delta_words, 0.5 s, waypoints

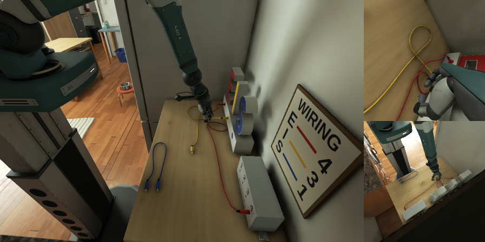R 113 482 602, 26 83 -49, 36 38 85, 12, tips 17 28 106, 17 66 108, 6 43 74. Base. Camera 541, -2 62 79, 100 3 0

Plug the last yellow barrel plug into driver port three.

R left 55 down 14 near 93 tipaway 13 cw 29 tipright 8t500500501i500500500m500500500 B500500500
